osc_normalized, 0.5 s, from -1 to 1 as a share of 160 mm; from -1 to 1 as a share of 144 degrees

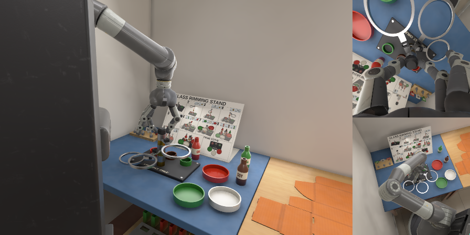R 369 -312 185, 0 0 -100, 20 98 0, 29, tips 0 -28 175, 30 95 177, 0 25 178, -30 94 176. Base. Camera -484 -129 499, 92 -26 -29, -26 -96 5

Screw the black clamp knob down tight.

[0.001, 0.002, 0.006, 0.000, 0.000, -0.004, 0.47, 0.000, -0.077, 0.015, 0.000, 0.014, -0.007, 0.000, 0.109, 0.020, 0.000, 0.012, -0.006, 0.000, 0.000, 0.000]
